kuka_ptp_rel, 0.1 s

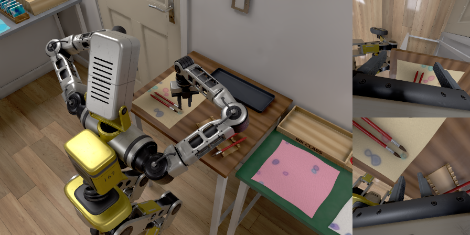R joints 113 23 -89 103 113 -94 30, 372 -41 94, 0 1 -100, 78 -63 -1, 30. L joints 133 69 -104 122 116 -104 -37, 322 282 112, 0 0 -100, 100 -1 0, 110. Torso joints 229. Base. Camera -275 -635 1004, 47 47 -75, 68 -73 -3

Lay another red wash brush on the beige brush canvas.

R: PTP_REL {A1 0.79, A2 3.87, A3 -0.43, A4 2.01, A5 0.36, A6 -0.45, A7 5.43}
